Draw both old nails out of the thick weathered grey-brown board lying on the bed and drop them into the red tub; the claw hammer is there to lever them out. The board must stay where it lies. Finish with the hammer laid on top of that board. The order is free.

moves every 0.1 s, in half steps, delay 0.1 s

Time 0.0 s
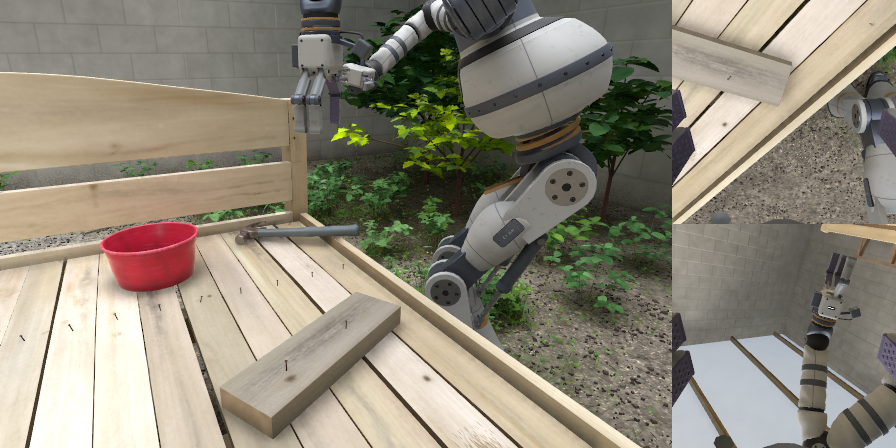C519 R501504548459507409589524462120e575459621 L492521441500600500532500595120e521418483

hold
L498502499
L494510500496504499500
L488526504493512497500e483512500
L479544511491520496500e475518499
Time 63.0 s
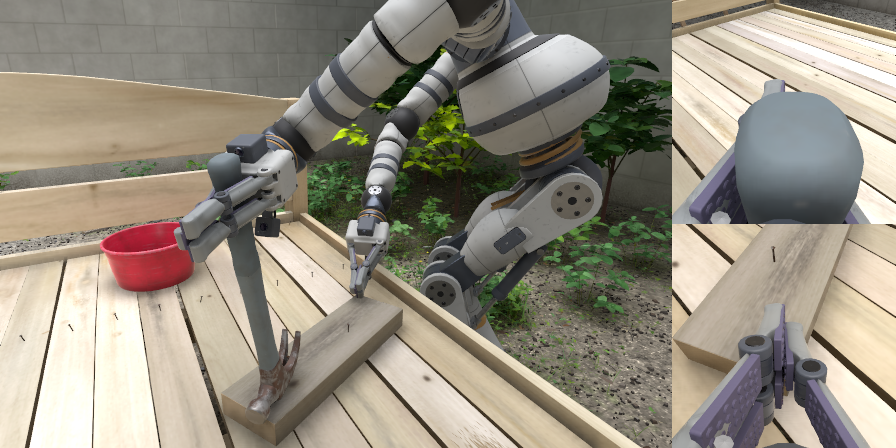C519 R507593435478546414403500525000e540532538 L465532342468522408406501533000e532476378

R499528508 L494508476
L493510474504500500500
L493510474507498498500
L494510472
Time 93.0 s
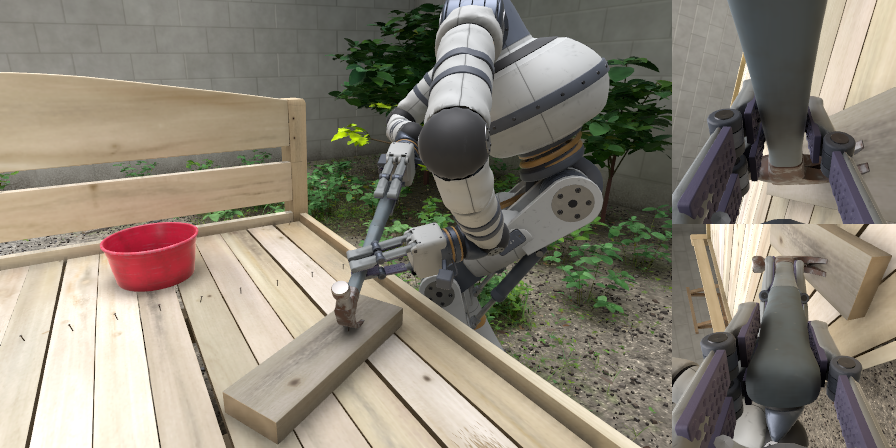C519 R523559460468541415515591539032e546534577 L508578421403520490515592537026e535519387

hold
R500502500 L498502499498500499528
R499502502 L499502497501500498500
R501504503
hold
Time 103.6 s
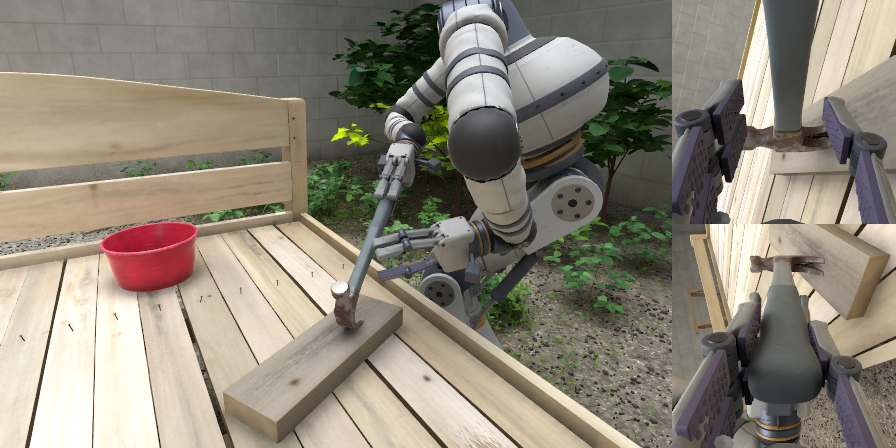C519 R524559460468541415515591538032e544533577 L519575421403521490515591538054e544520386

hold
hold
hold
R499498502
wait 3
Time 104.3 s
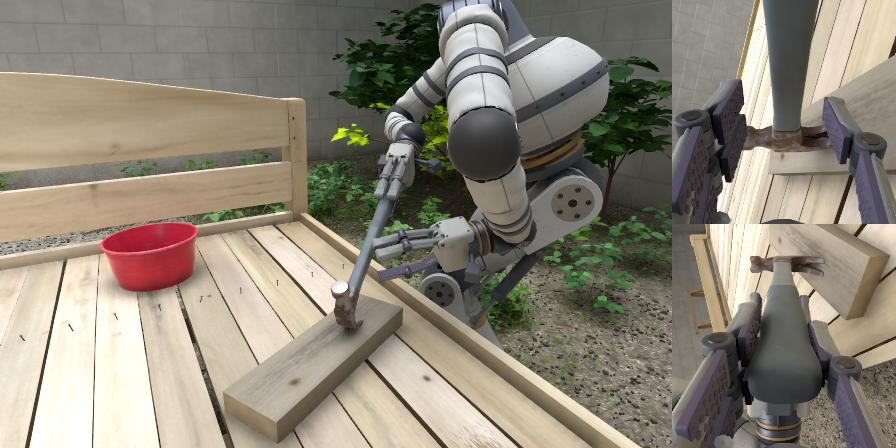C519 R523559460468541415515591539032e544532577 L519575421403521490516591538054e544519385

L481506504e501498498
L464512505e499496497
L456512503e494494498
L458510497
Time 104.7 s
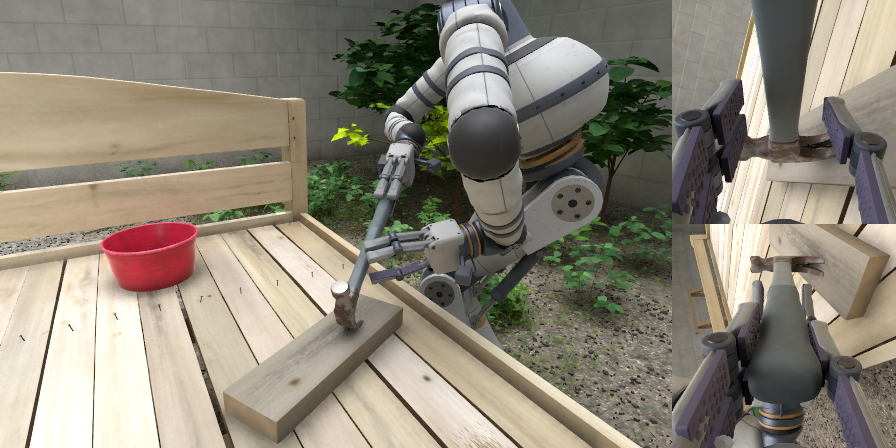C519 R523559461468541415515591539032e544532577 L513577422403521490515591538054e544519385

L467506496
L477504498
L490502498
hold
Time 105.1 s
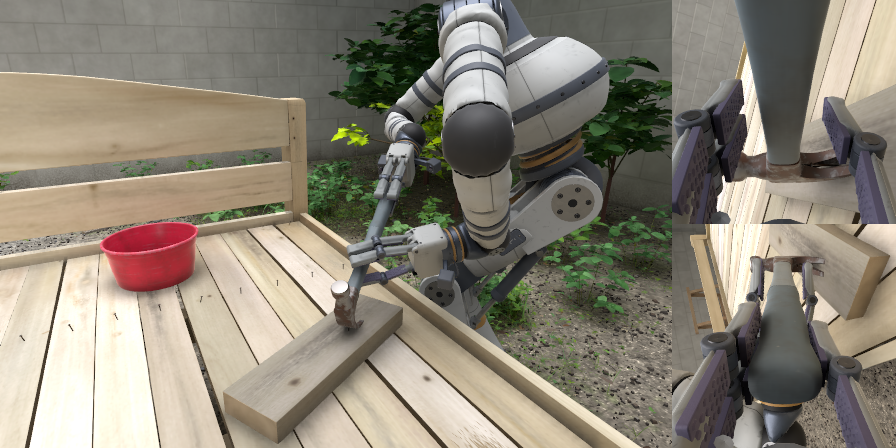C519 R523559461468541415515591539032e544532577 L508578421403521490516591538054e542518385

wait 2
L500500500500500500460
L500500500500500500460
L500500500500500500460
hold
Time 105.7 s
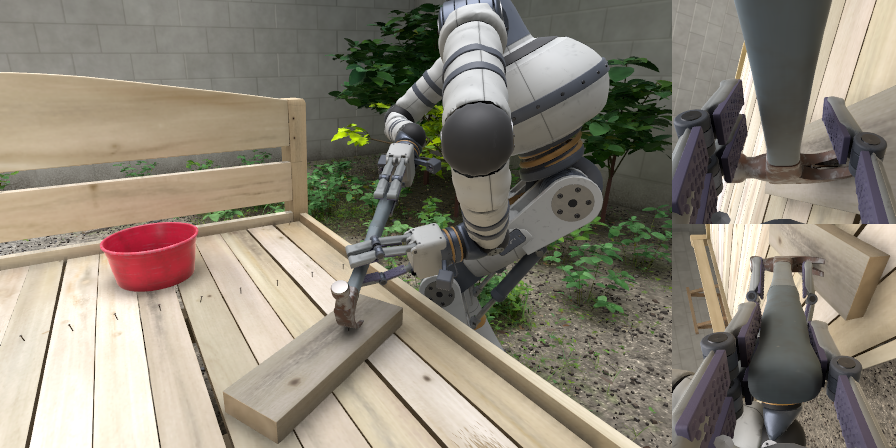C519 R523559461468541415515591539032e544532577 L508578421403521490516591538051e542518385

L500500500500500500460
L500500500500500500468
hold
hold
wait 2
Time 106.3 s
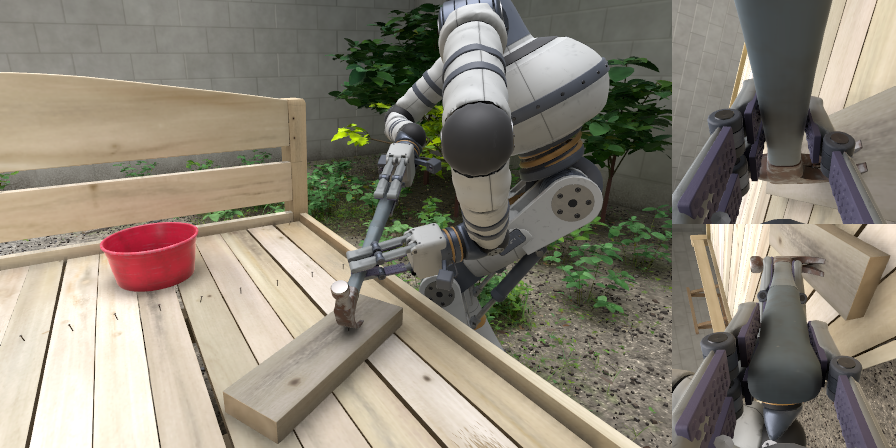C519 R523559460468541415515591538032e544532577 L508578421403521490515591537026e542518385

hold
hold
R502500501497500501528
hold
R500498500
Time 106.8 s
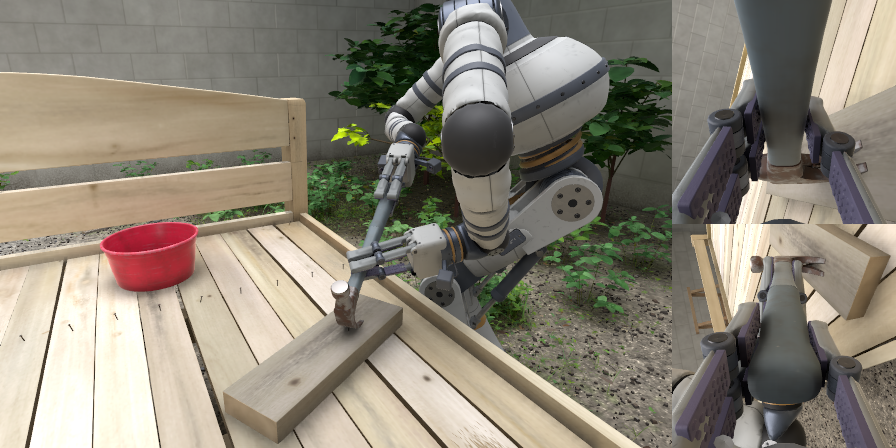C519 R524559461468541415515591538032e545533577 L508578421403520490515592537026e542518385

hold
hold
hold
hold
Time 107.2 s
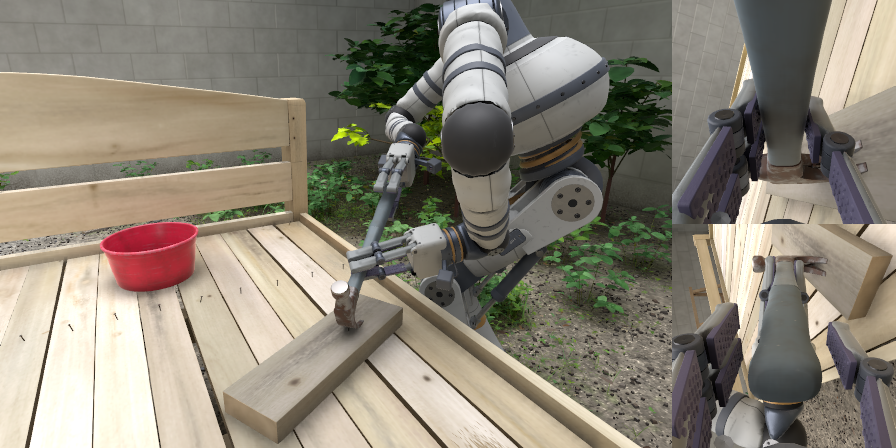C519 R524559460468540414514592537060e545533577 L508578421403521490515591537026e542518385

hold
hold
hold
R502498505
R505494515e507500515
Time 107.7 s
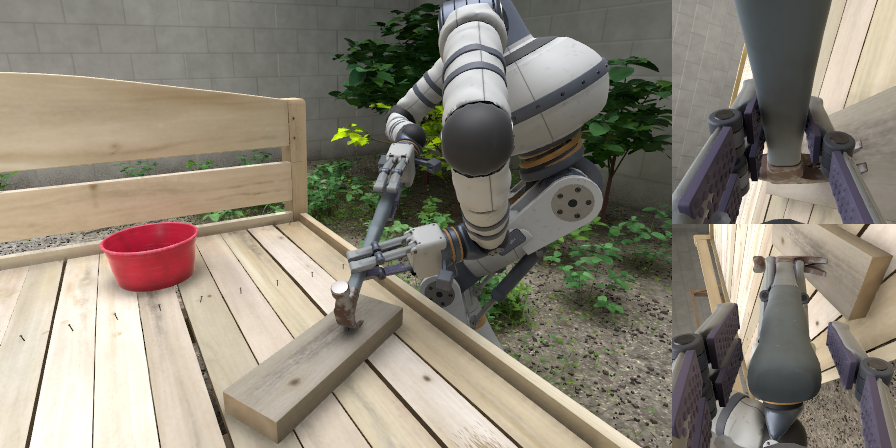C519 R524559461468540414514592537060e545533578 L508578421403521490515591537026e542518385

R513484535e513494535
R522472560e520482559
R526466572e524472571
R526468568e526470568
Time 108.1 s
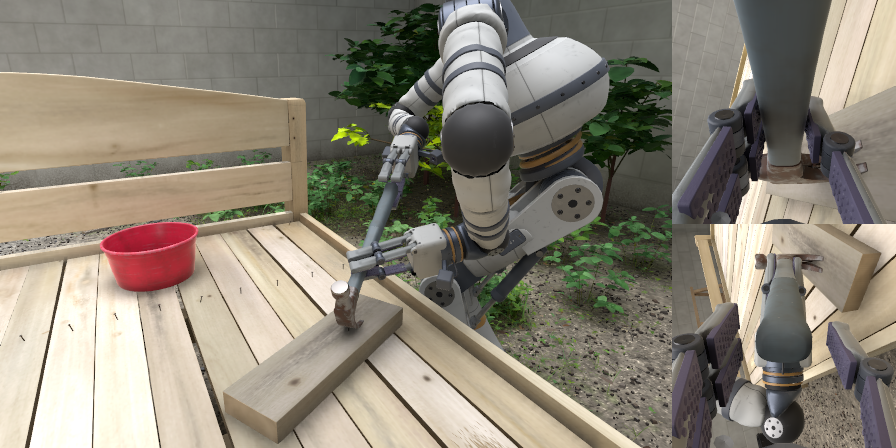C519 R528554472468540414514592538060e549530589 L508578421403521490515591537026e542518385

R518478548e518476548
R509490521e509488521
Re502496505
hold
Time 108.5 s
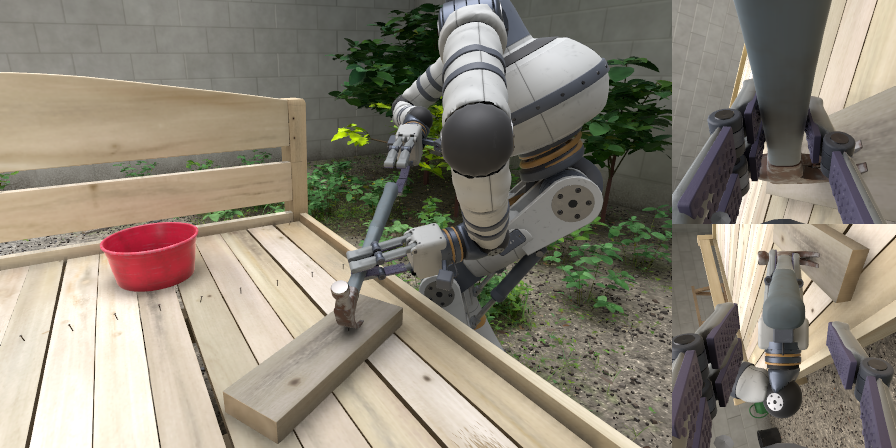C519 R530551478468540414514592537060e552526595 L508578421403521490515591537026e542518385

R500500500
R500500500500500500460
R500500500500500500460 L498498499506500496500
R500500500500500500460 L497494497513500494500
R497508497503496508500 L495490490521500491500
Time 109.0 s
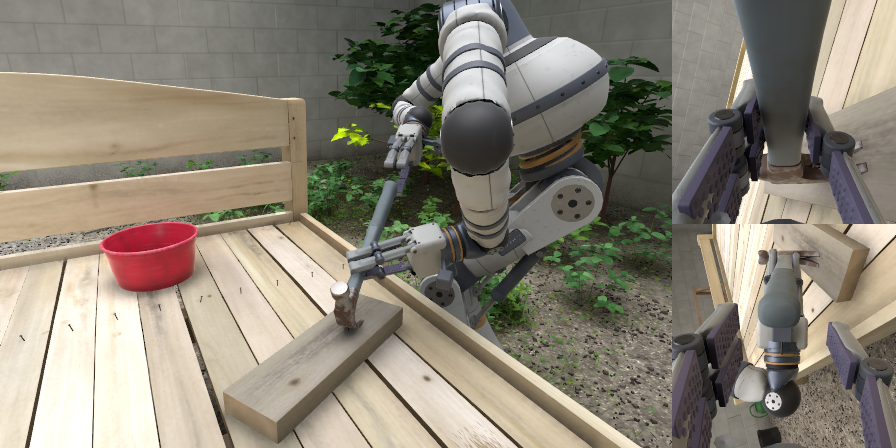C519 R530551478468540414514592537060e552526595 L508578421403524491518589542026e541516384

R492518493507490515500 L493488480527500491500
R488526487509486523460 L492488476530500490500
R486532486511484528464 L491488473532498489500
R485534484512482530500 L490486470532498489500
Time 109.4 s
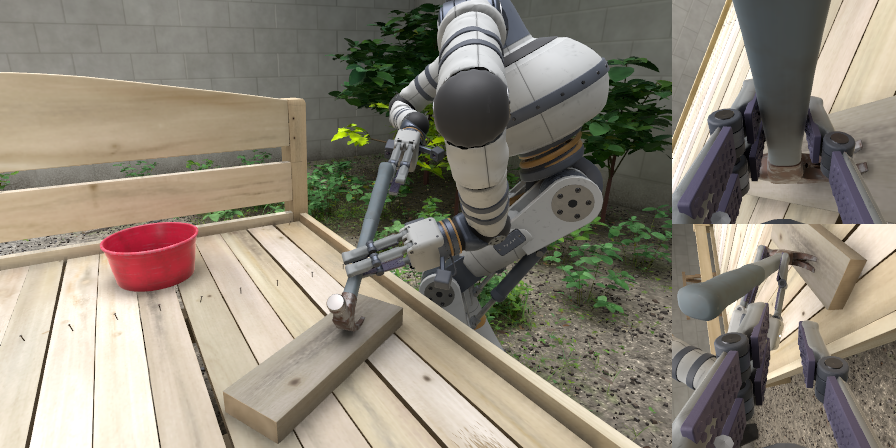C519 R528556476469540414497590543020e548525592 L506576416406534498526575561026e537505380

R485534484512482530500 L491488469532500489500
R485534484512482530500 L489490468532500489500
R486534486512482530500 L489492468530498488500
R485534484512482530500 L489492468530496488500
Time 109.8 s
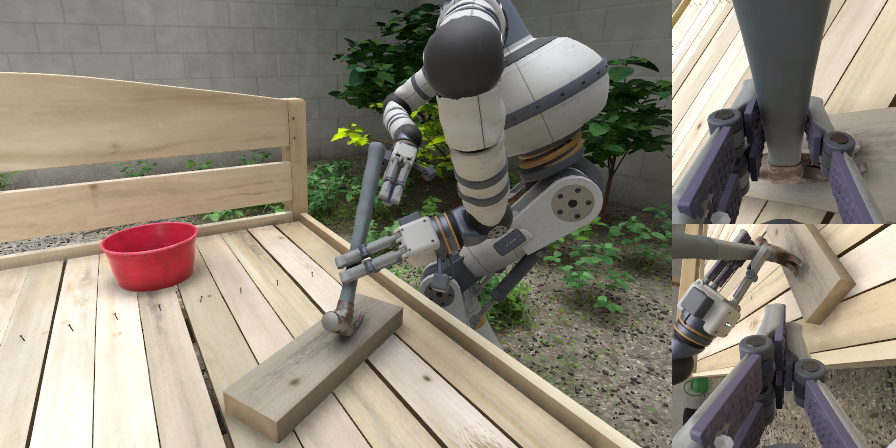C519 R525563472472541413471582549000e543524588 L503574410410543509533553578026e533491378

R486532482512482530500 L489494468530498488500
R484530475512482530500 L489494468532498489500
R482526468512482530500 L489494466530498490500
R483524461512482530500 L489494468525496490500
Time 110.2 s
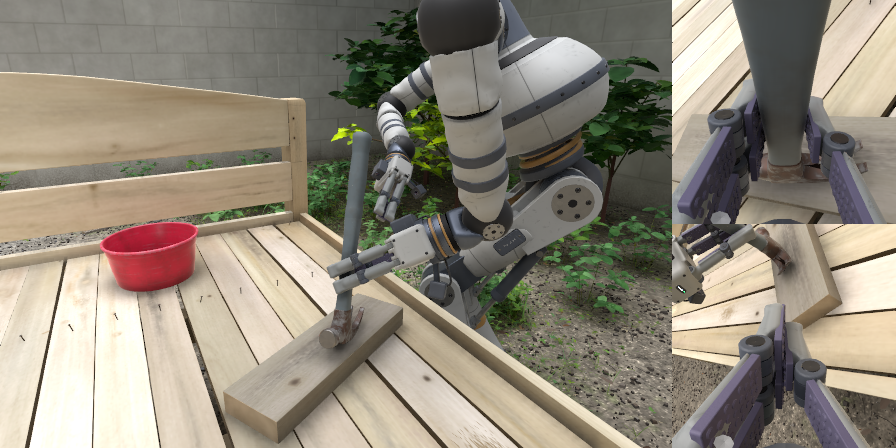C519 R521570467474542413447569550000e538524581 L501574403414548520537529588026e531483378

R481524459513484533500 L490496470525498490500
R480524458513484533500e477498447 L490498475525498490500
R480524458514482531500e477496447 L493500478520498493500
R481522459513482528500e478492445 L495500485515498495500
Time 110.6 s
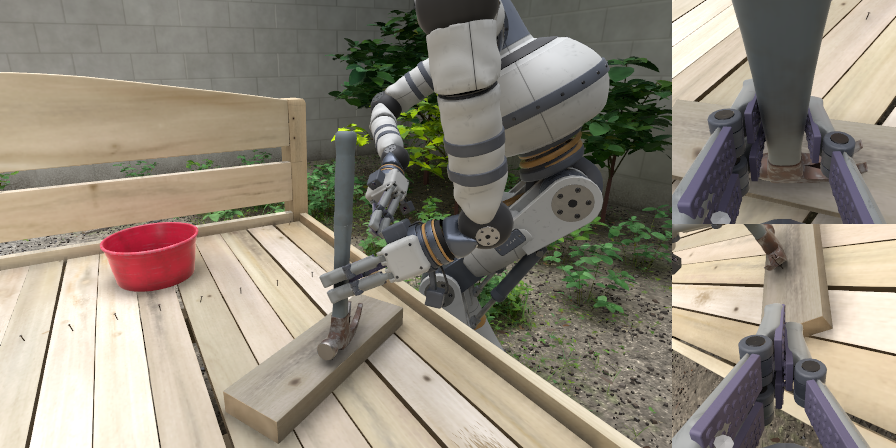C519 R517575458475544414427550547000e533523569 L499573398418550528538509592026e531479378

R481522459512482530500 L497500490512498496500
R481522459512484530500
R480524456512482530500 L500502500
R480524458512482530500 L501502503500500500500
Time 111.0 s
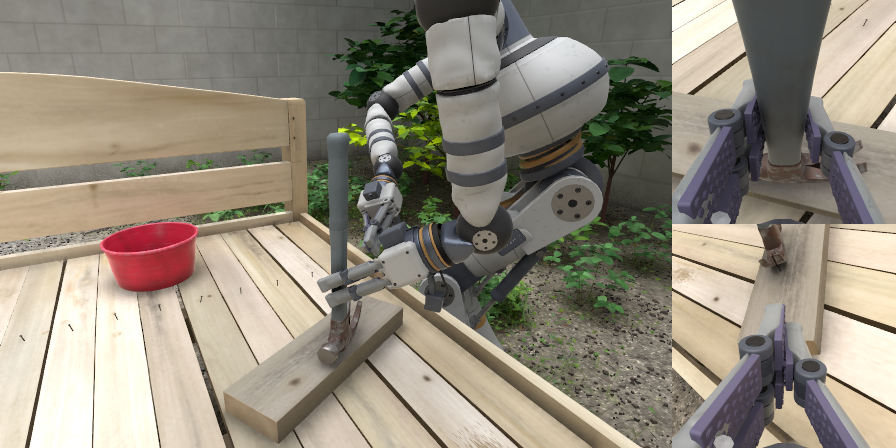C519 R513580448476546415413528540000e529522558 L498574397419550530537503593026e531479378

R481522459512482530500
R484520464511484528500
R485518466510486525500
R488514474507490520500
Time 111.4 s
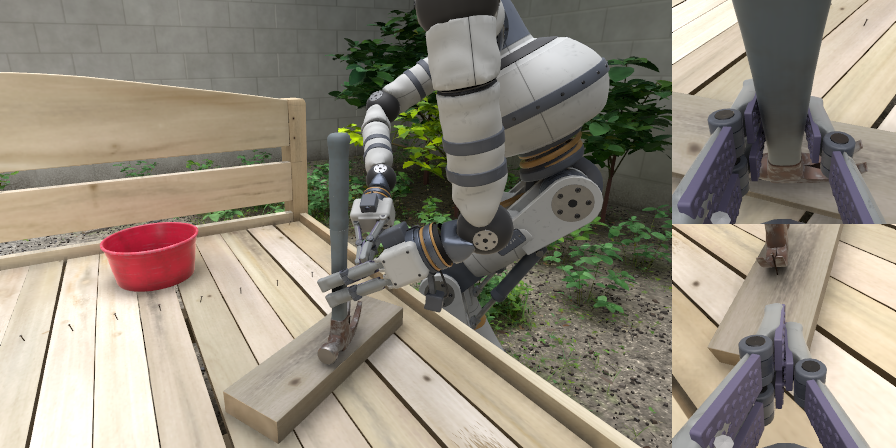C519 R509584440478548415405507529000e529522547 L498574397419550530537503593026e531479378

R491510479506492513500
R495506490503496508500
hold
hold
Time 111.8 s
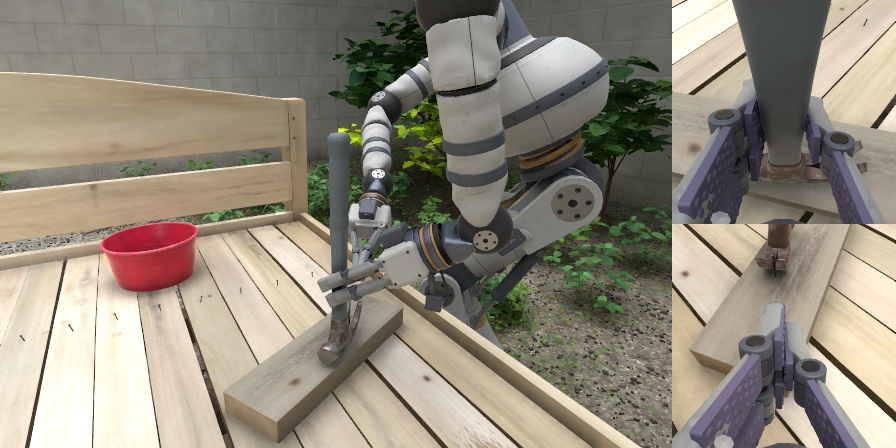C519 R508586438477549416403500526000e530522543 L498574397419550531537504593026e531479378

hold
hold
R498518495 L497504501504502500537
R497534490 L498502499
R497536490 L499502502503500499500
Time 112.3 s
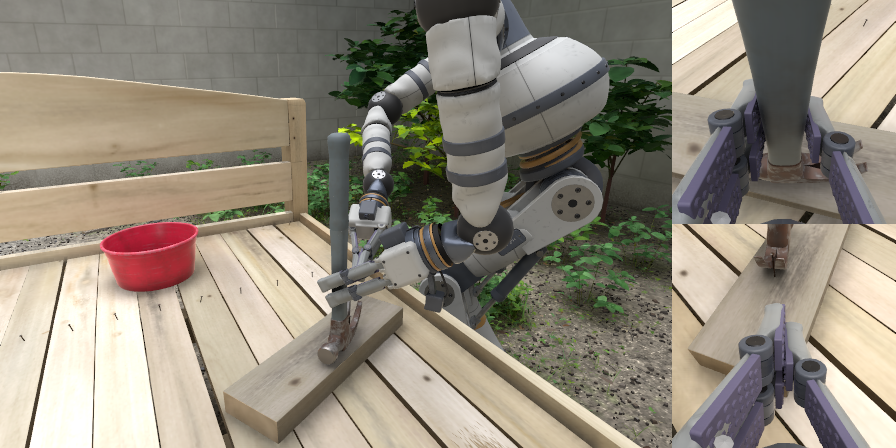C519 R507588437477549416403500526000e532525541 L498574397419549532538502593026e531479378

R498530495 L499498502
R498526499 L500480500501500503500e488486504
R499524504 L499458497502500505500e485470507
R498522506 L498436499504500506500e486452510
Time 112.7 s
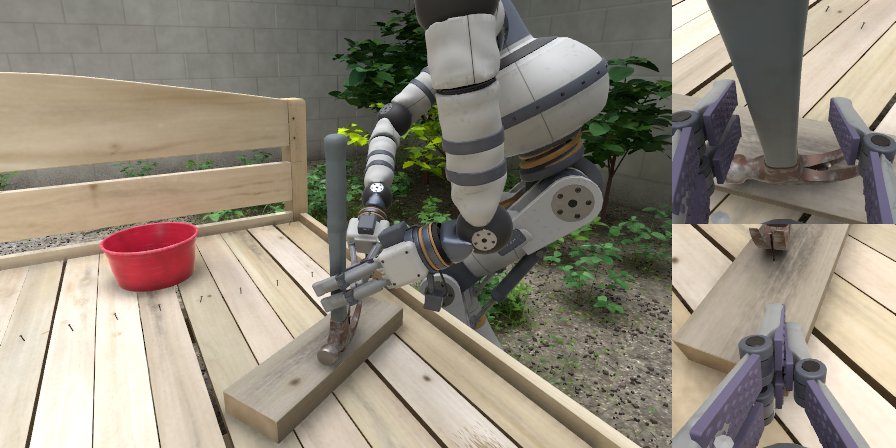C519 R507593436477548415403500526000e537530540 L498571397419549532537502593063e529476379

R498528506 L496422499505500508500e494442511
R498530506 L497418497505500508500e490440515
L497414497505500510500
R498502499500500500510 L498528499499500497500
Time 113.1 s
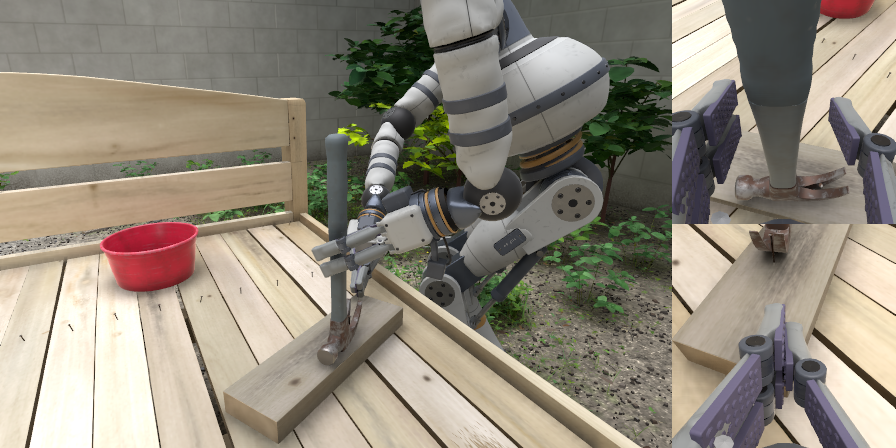C519 R507593436478546414403500525000e538532540 L498555397416544533537501593063e527463382

R498502499502500501505
hold
L502498501
R503504499501500498500
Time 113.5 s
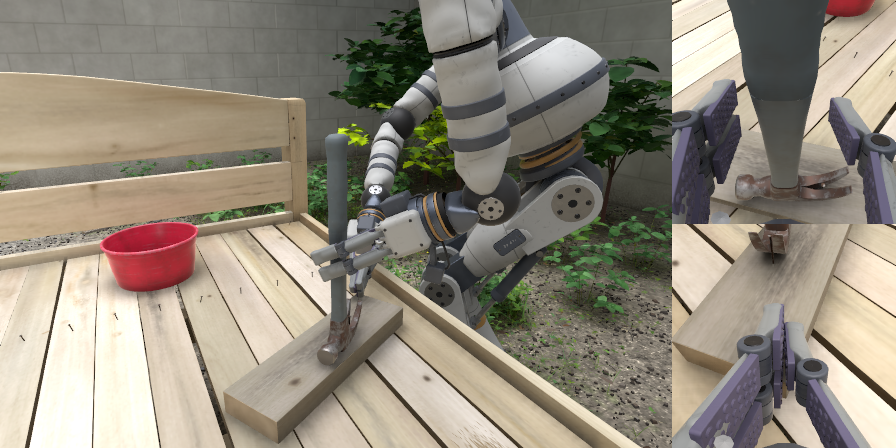C519 R507593436478546414403500525007e538532540 L498560397417545532537501593063e528469380

hold
L500500500
hold
hold
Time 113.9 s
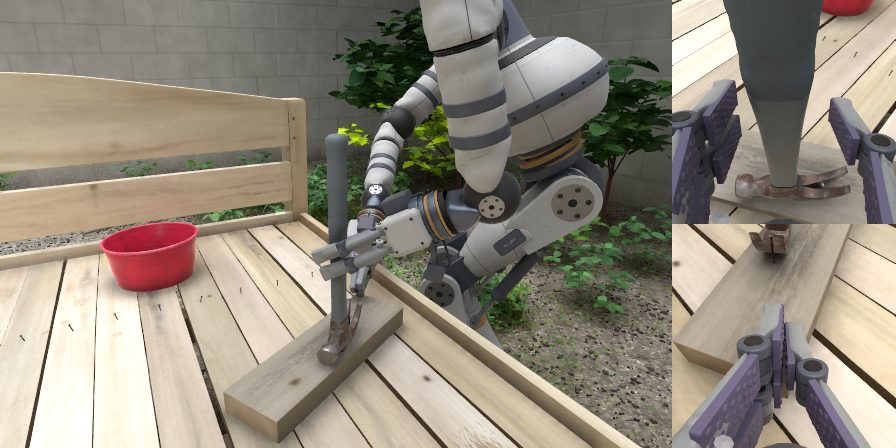C519 R507593436478547414403501525000e538531540 L498560397417546532537501593063e528469380

hold
hold
hold
hold
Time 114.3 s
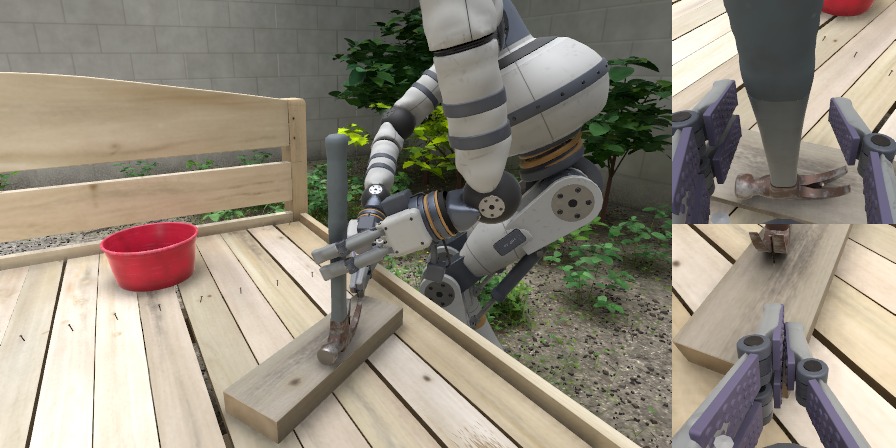C519 R507593436478547414403501525000e538531540 L498560397417546532537501593063e528469380

hold
hold
hold
L500482500501500503500
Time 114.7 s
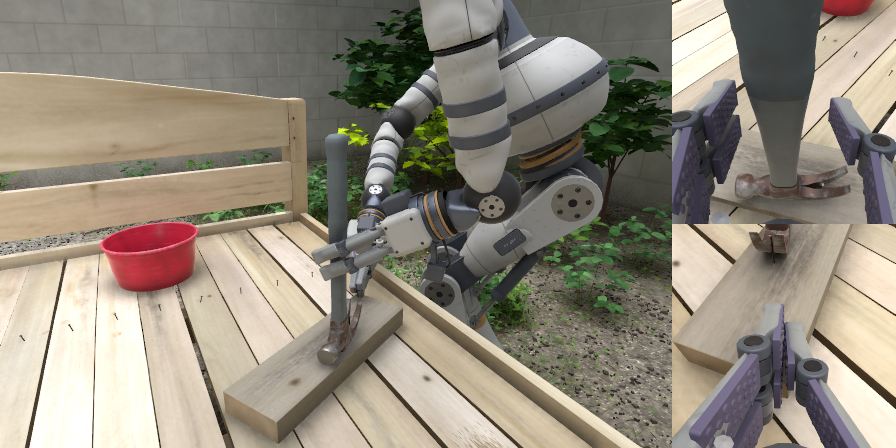C519 R507593436478547414403501525000e538531540 L498560397417546532537501593063e528469380

L498462499503500503500
L498442499502500505500
L498432499503500508500
R499506502 L498426499505500508500e490452520
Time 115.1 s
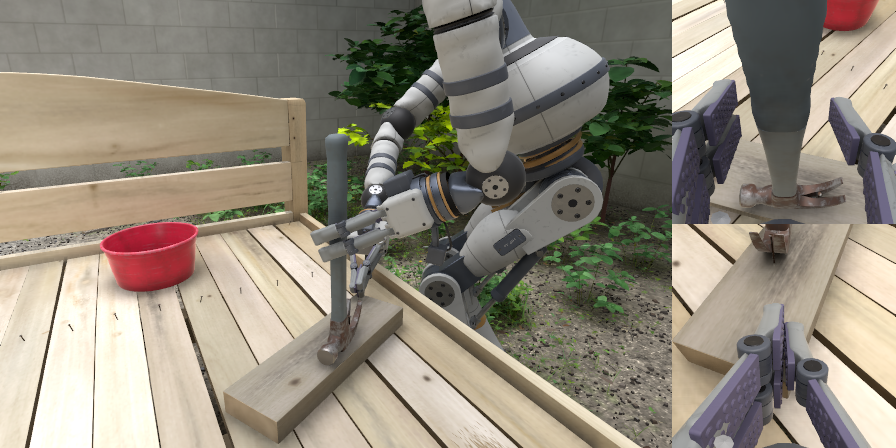C519 R507593436478547414403501525000e538531540 L498550397415542533536501593063e528461383

R499510502 L498426499505500508500e491452522
R499514502 L498434499505500508500e492458521
R499518504 L496444499503500508500
R498522506 L496456499503502508500
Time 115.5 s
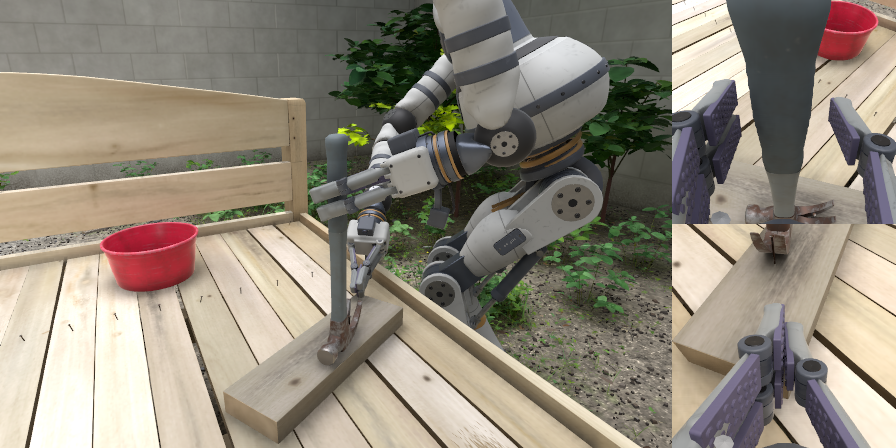C519 R507593436478546414403501525000e539532540 L498536396413537533536500593063e526451387

R498524506 L498466499
L499480497
R498524506 L498494499501500503500
L498500499
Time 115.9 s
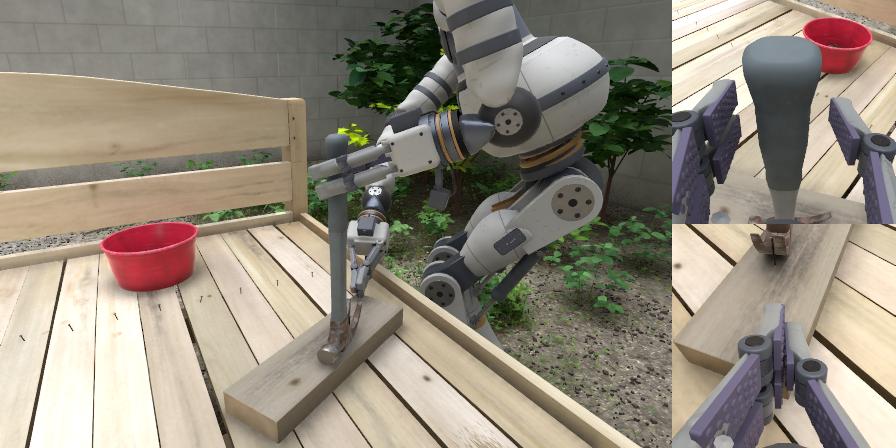C519 R507593436478545413403501525000e540534540 L498531397413535534536500593063e526448389

hold
hold
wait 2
L497502497
hold
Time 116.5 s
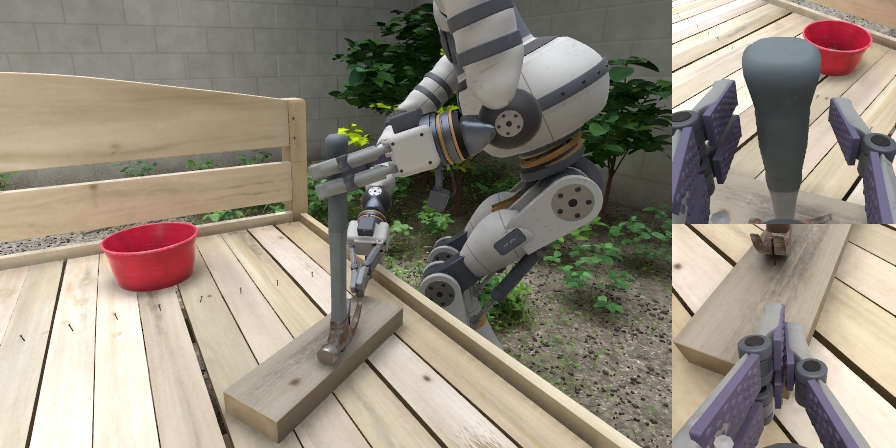C519 R507593436478545413403501525000e540534540 L498531396412534534536500593063e526448389

hold
hold
L498502499500500500460
L498502499500500500460
L498502499500500500460
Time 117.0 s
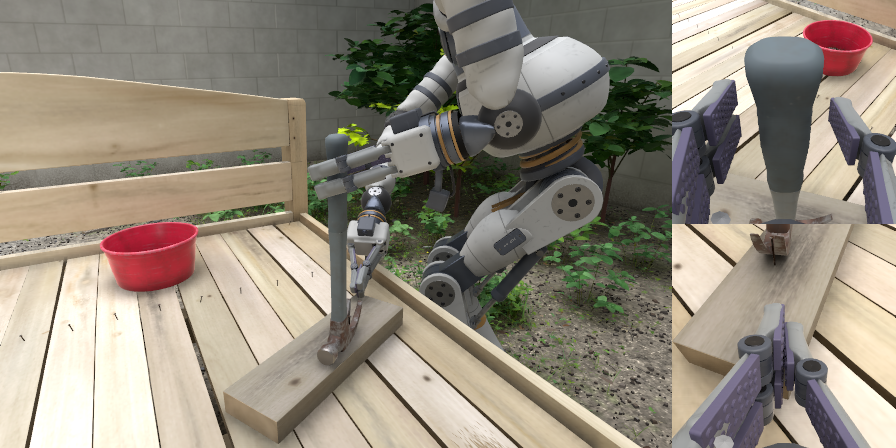C519 R507593436478545413403501525000e540534540 L498531396412534534536500593063e526448389

hold
L499502497501500498460
L499502497501500498469
hold
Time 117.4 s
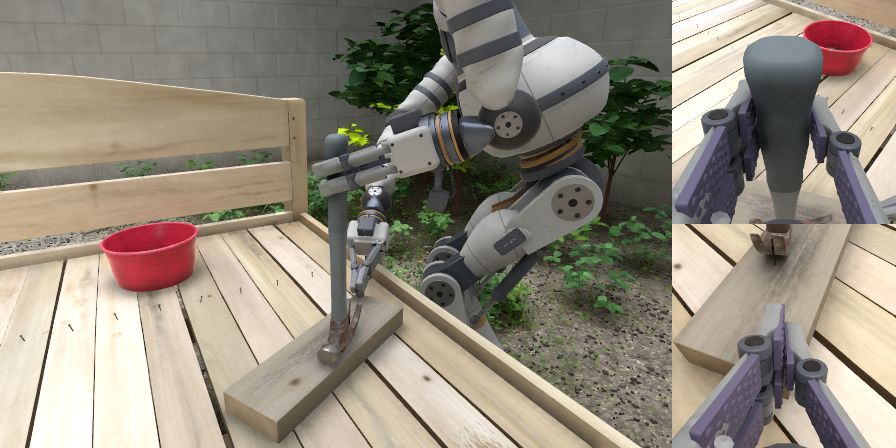C519 R507593436478545413403501525000e540534540 L498531396413534534536500593031e526448389

hold
hold
hold
hold
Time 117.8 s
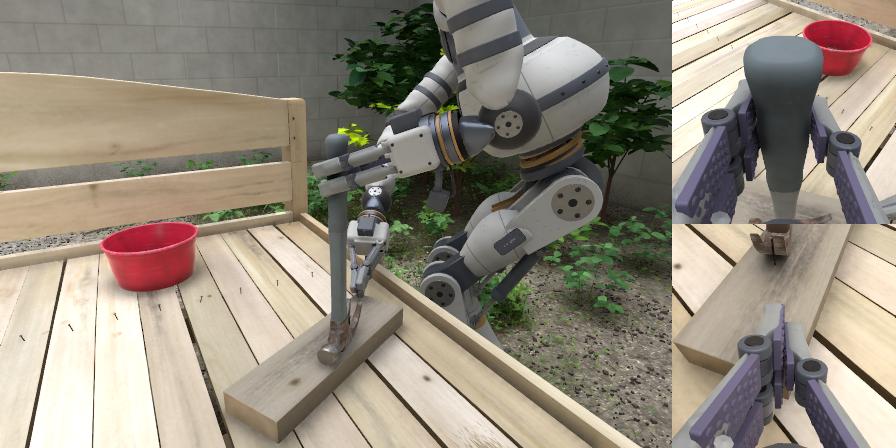C519 R507593436478545413403501525000e540534540 L498531396413534534537500593031e526448389

hold
L495500490503500499500
L490498481508500497500
L488498474510500495500
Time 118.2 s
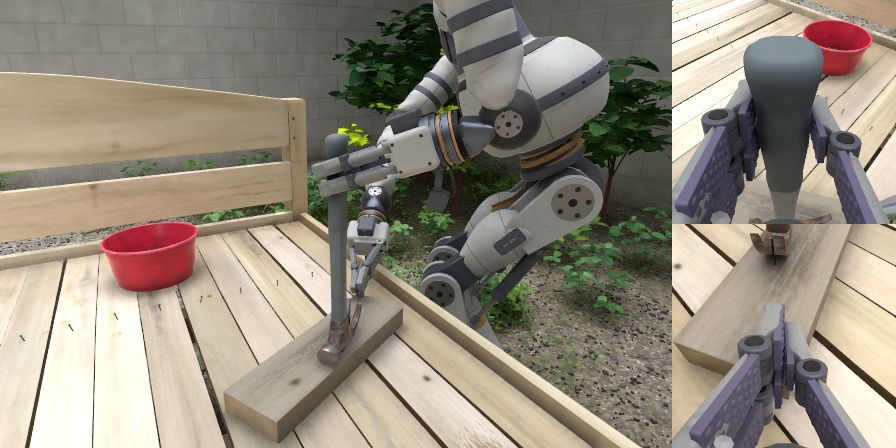C519 R507593436478545413403501525000e540534540 L497531395413534535537498593031e526448389

L488496470512498496500
L488498470512498496500
L487498472510498495500
L488500474508498497500e494508500
